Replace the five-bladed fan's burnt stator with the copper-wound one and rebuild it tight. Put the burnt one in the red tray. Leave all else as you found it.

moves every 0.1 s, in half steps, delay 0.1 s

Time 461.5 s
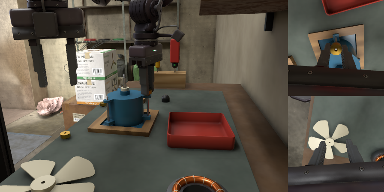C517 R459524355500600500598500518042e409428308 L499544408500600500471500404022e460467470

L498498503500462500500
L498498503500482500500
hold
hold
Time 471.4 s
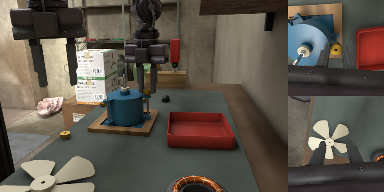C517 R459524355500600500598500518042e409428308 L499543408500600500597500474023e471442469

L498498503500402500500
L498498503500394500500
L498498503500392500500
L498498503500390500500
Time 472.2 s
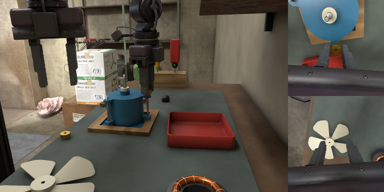C517 R459524355500600500598500518042e409428308 L500543408500600500535500594023e469451471

L498498503500392500500
L496498502500390500500
L496498502500390500500
L496498502500392500500
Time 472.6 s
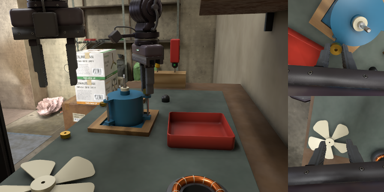C517 R459524355500600500598500518042e409428308 L500543408500600500444500583023e466457472

L498498503499392502500
L498498503499392502500
L498498503500392500500
L498498503500392500500
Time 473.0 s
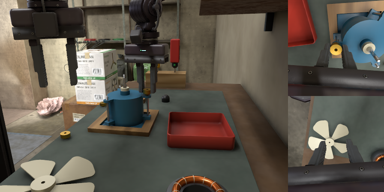C517 R459524355500600500598500518042e409428308 L500543408500600500403500525023e465460472

L498498503500390500500
L498498503500392500500
L498498503500392500500
L498498503500392500500
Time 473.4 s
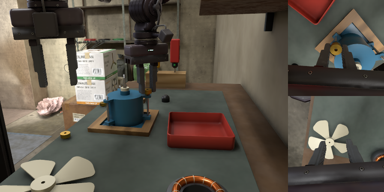C517 R459524355500600500598500518042e409428308 L499543408500600500423500437023e462465471

L498498503500394500500
L498498503500414500500e497504495
L498498503498438499510
L498498503500464500500
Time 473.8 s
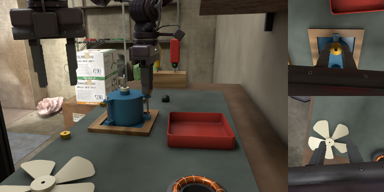C517 R459524355500600500598500519042e409428308 L499543408500600500483500401023e460467471

L498498503500484500500
L498498503498494499500
hold
hold
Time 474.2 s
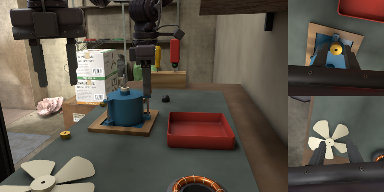C517 R459524355500600500598500519042e409428308 L500543408501600500496500400033e460467471

hold
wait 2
L498498503500524500500
L498498503500550500500
L498498503500576500500
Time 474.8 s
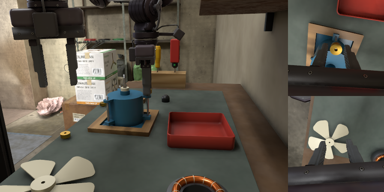C517 R459524355500600500598500518042e409428308 L499543408500600500483500402033e461467471

L496498502500598500500
L498498503500606500500
L498498503500608500500e515472497
L498498503500608500500
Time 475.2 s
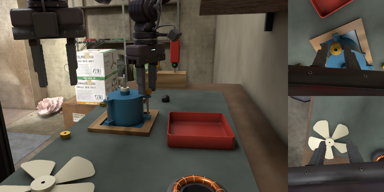C517 R459524355500600500598500518042e409428308 L499543408500600500421500439033e463463472

L500498503500608500500
L498498503500608500500
L496498502498608499500
L498498503498608499500
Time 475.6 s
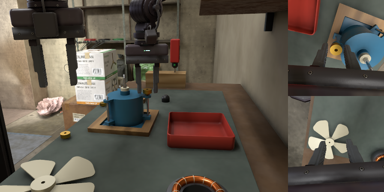C517 R459524355500600500598500518042e409428308 L500543408500600500402500518033e465458472

L498498503500608500500
L498498503500608500500
L498498503501608498500
L498498503500608497500
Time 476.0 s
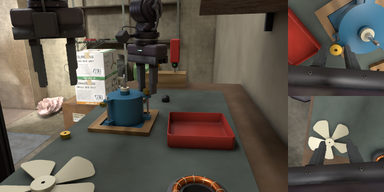C517 R459524355500600500598500519042e409428308 L500543408500600500447500585033e467454472

L497496500498610499500
L498498503500608500500
L498498503500608500500
L498498503500608500500
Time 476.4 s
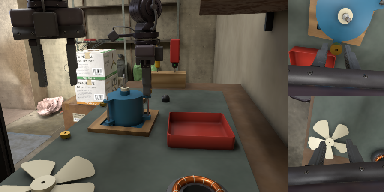C517 R459524355500600500598500518042e409428308 L499543408500600500527500596033e469450471

L498498503500608500500
L499498502500608500500
L498498503500608500500
L498498503498608499500
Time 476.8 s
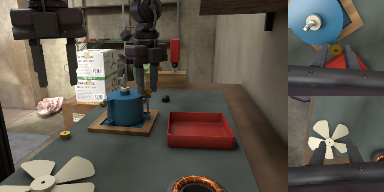C517 R459524355500600500598500518042e409428308 L500543408500600500585500553033e470446470

L498498503498604499500
L498498503500584500500
L498498503500562500467
L498498503500536500500
